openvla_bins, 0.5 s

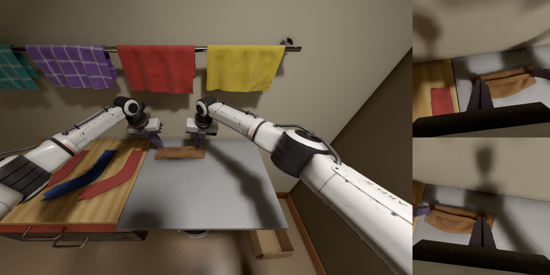R -43 35 686, -17 56 81, 98 9 15, 2. L -229 36 684, 17 56 81, 98 -10 -14, 2. Base. Head 0 42. Camera 1300, 0 -74 -67

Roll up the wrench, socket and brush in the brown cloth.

128 127 135 144 128 128 8 127 127 135 143 127 129 0 128 128 128 128 128
